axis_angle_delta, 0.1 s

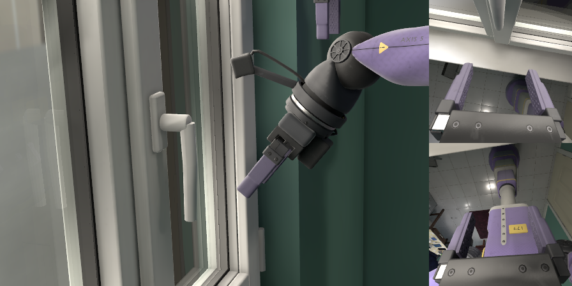R 277 16 1595, 0 0 -100, 0 -100 0, 68. L 292 339 1451, 63 11 -77, 7 -99 -9, 68. Camera 39 1106 1699, 36 -90 -24, -93 -36 -4

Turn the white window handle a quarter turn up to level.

right position: 0.0 0.0 0.0; rotation: 0.25 -0.97 0.03 0.1
left position: 0.7 0.6 -0.9; rotation: 0.02 -1.00 -0.06 8.5
